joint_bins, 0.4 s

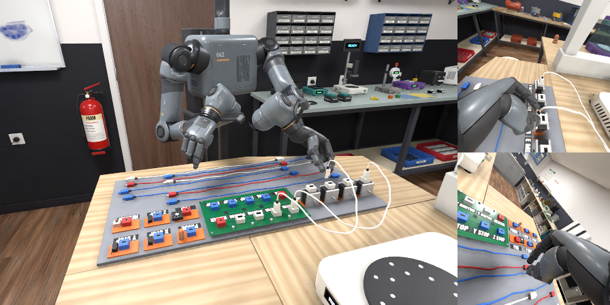R joints -8 12 -16 129 -43 -106 51, 405 -349 100, -6 -31 -95, 56 -80 22, 0, tips 17 37 124, 24 56 125, 6 44 75, -13 40 67. L joints 53 0 -56 69 0 -101 165, 654 -64 100, 66 -23 -71, -7 -97 24, 1, tips 14 -34 122, 24 -58 125, 6 -45 63, -14 -42 56. Torso joints 689. Base. Camera 1033 -676 444, -74 53 -41, 58 81 -1

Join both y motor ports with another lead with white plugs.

128 128 128 128 128 128 128 0 128 128 128 128 128 128 128 128 128 128 128 128 140 123 122 106 137 138 141 0 128 128 128 128 128 128 128 128 128 128 128 128 128 128 128 128
